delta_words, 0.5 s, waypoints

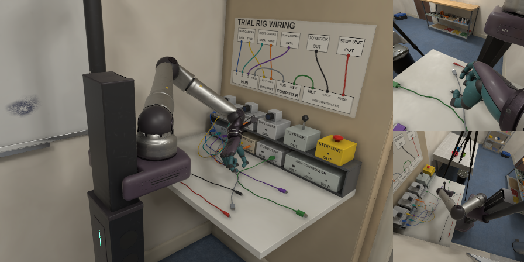R 196 581 1073, 38 86 -33, -67 1 -74, 20, tips 17 22 106, 17 72 108, 6 44 74, -10 40 66, -22 39 60. Base. Camera 683, 1 36 93, 100 -4 0

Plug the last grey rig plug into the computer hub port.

R left 43 down 14 near 61 tipnear 1 cw 24 close 1t500500500m500501499r500500499l500500500 B500500500
